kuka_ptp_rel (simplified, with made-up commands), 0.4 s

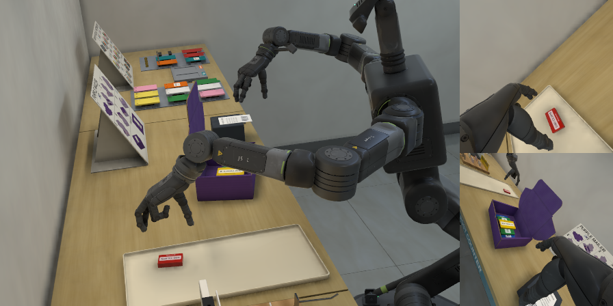R joints 106 78 -79 109 110 -61 -17, 482 -291 983, 12 13 -98, 66 73 18, 96, tips 15 -12 123, 23 104 125, 6 106 125, -10 40 66, -22 39 60. L joints 101 62 -83 78 73 -65 26, 627 442 913, 0 0 -100, -99 -14 0, 95, tips 15 8 124, 24 -103 125, 6 -102 125, -10 -40 66, -21 -39 60. Torso joints 184. Base. Camera 258 1755 1643, 14 -91 -38, -99 -12 -8

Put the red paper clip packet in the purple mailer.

L: PTP_REL {A1 -7.31, A2 -0.08, A3 -0.76, A4 -0.71, A5 -2.53, A6 7.74, A7 1.59}
L: GRIP(79.6)
L: SET_thumb({thumb_x 0.2, thumb_y -8.8, thumb_z 0.3})
L: SET_index({index_x -0.1, index_y 9.2, index_z 0.2})
L: SET_middle({middle_x 0.0, middle_y 8.9, middle_z 0.0})
